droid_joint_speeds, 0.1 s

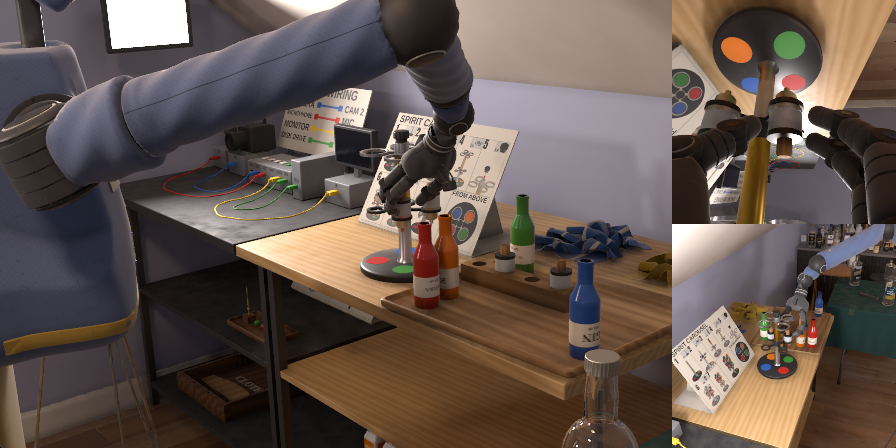R joints 111 26 -117 102 -27 30 -12, 737 137 172, -15 64 -75, -97 -23 0, 46, tips 0 -35 176, 15 33 178, -15 34 178. Torso joints 580. Base. Camera 169 -1652 663, 22 94 -27, 97 -24 -6

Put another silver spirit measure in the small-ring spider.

[0.11, 0.23, -0.04, -0.04, -0.11, 0.24, -0.18, 0.69, 0.000, 0.000, 0.000, 0.000, 0.000, 0.000, 0.000, 0.000, 0.000, 0.000, 0.000, 0.000, 0.00]
